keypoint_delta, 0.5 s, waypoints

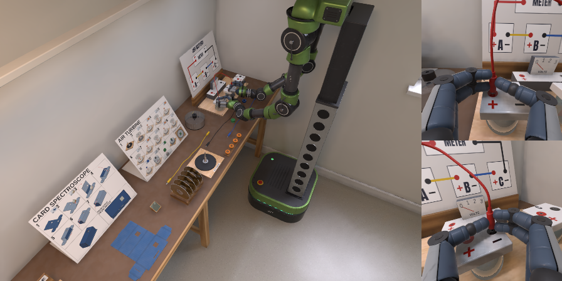R 117 1217 1668, -66 2 76, 76 3 65, 5, tips 0 -12 127, 12 10 130, -12 10 130. L 19 1210 1498, -87 2 49, 49 8 87, 5, tips 0 13 127, 12 -8 130, -12 -9 130. Base. Camera 2138, -2 73 68, 100 2 0

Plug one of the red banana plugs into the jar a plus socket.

R500503499503499504495499497t500508496i500493497m500493496 L500514500498499495503500503t500493497i500506497m500507496 B500500500
